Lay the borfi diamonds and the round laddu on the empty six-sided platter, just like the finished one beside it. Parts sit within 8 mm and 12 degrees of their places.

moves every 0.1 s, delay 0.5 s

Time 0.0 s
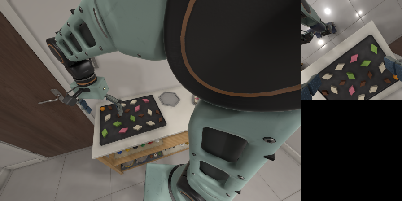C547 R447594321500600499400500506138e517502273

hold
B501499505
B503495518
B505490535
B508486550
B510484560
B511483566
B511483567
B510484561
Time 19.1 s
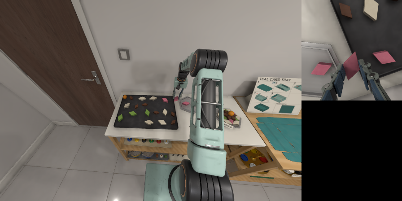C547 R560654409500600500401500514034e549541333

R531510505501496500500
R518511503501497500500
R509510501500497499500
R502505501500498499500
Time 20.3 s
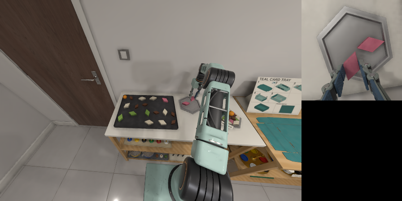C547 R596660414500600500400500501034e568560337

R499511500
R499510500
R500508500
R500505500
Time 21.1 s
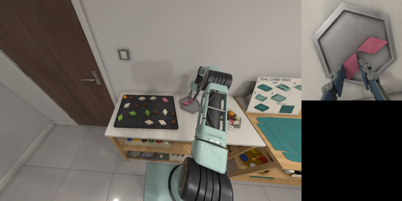C547 R596666415500600500400500502034e568563338

R500500500500500500505
hold
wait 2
R500496500
R500490500
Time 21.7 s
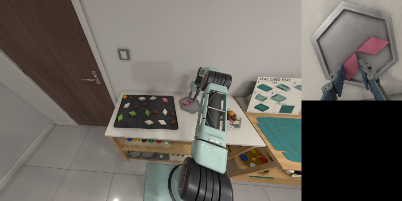C547 R596667415500600500400500502034e568564338

R494484500500499500500
R482479500500496500500
R468479501500494500508
R455485501500493500500
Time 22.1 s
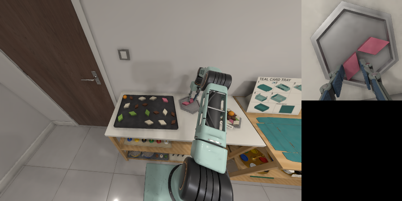C547 R596667415500600500400500502039e568564338

R448493501500493500500
R445497501499493500500
R445499501499494501500
R444500501500494501500
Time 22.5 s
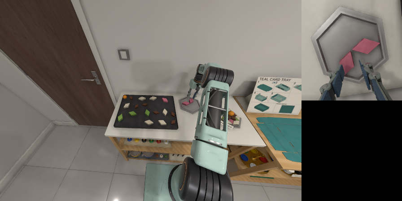C547 R591660415500600500400500498039e566559337

R445501501500493500500
R446501501500493500500
R452503501500493500500
R460505501500493500500
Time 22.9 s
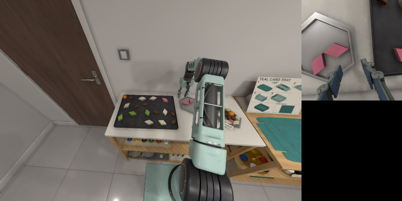C547 R571657415500600500401500489047e556550337

R472508500500494501500
R483509500500495501500
R492507500
R497503500500499500500
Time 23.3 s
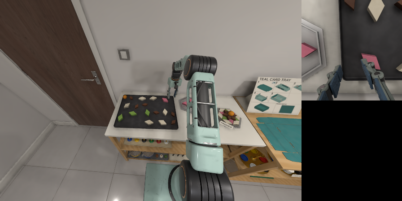C547 R545657415500600500402500478047e545547337

hold
hold
hold
R500505502
